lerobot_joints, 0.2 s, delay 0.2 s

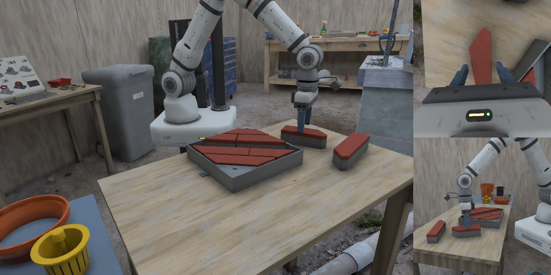R joints -70 28 107 0 45 3, 237 478 70, 0 -1 -100, 91 -40 0, 66. Torso joints 424. Base. Camera 1146 319 416, -90 -18 -39, -17 98 -7
{"j1.pos": -69.6, "j2.pos": 28.2, "j3.pos": 106.8, "j4.pos": 0.1, "j5.pos": 45.3, "j6.pos": 3.4, "grip.pos": 60, "t1.pos": 423.6, "forward.pos": 0.0, "left.pos": 0.0, "turn_left.pos": 0.0}

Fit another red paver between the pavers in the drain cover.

{"j1.pos": -69.8, "j2.pos": 29.3, "j3.pos": 107.5, "j4.pos": 0.1, "j5.pos": 43.6, "j6.pos": 4.0, "grip.pos": 34, "t1.pos": 423.6, "forward.pos": 0.0, "left.pos": 0.0, "turn_left.pos": 0.0}
